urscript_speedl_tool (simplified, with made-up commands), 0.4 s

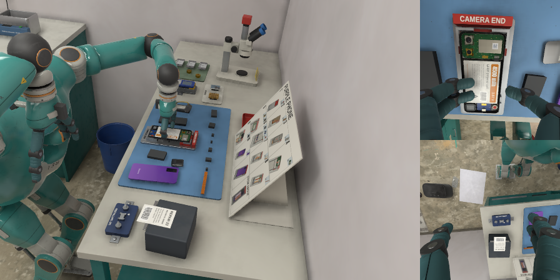R -301 507 579, 0 100 0, 15 0 99, 126, tips 0 -75 146, 12 74 147, -12 74 147. L -91 738 996, 0 100 1, -11 1 -99, 47, tips 0 33 130, 12 -31 131, -12 -32 131. Base. Camera 782, 5 60 79, 100 -9 0

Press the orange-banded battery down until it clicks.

right: speedl(in_tool([0.000, 0.000, 0.000, 0.00, 0.00, 0.00]), a=5)
right: rq_move(0)
right: set_thumb([0.000, 0.000, 0.000])
right: set_index([0.000, 0.000, 0.000])
right: set_middle([0.000, 0.000, 0.000])
left: speedl(in_tool([-0.001, 0.019, 0.030, 0.00, 0.00, 0.00]), a=5)
left: rq_move(165)
left: set_thumb([0.000, -0.004, 0.001])
left: set_index([0.000, 0.008, -0.002])
left: set_middle([0.000, 0.006, -0.002])
set_base([0.000, 0.000, 0.000])
